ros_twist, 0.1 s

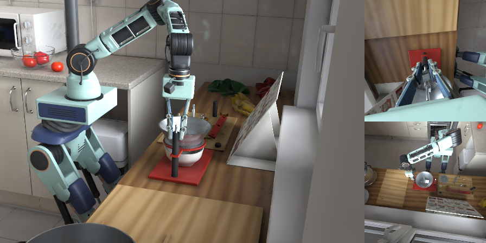R 474 -242 170, -2 0 -100, -98 -18 2, 21. Base. Camera 794 -1444 663, -23 91 -34, 97 26 3

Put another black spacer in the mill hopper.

twist: {linear: {x: 0.000, y: 0.000, z: -0.009}, angular: {x: 0.00, y: 0.00, z: 0.00}}
gripper: {position: 0.038}
cmd_vel: {linear: {x: 0.000, y: 0.000}, angular: {z: 0.00}}
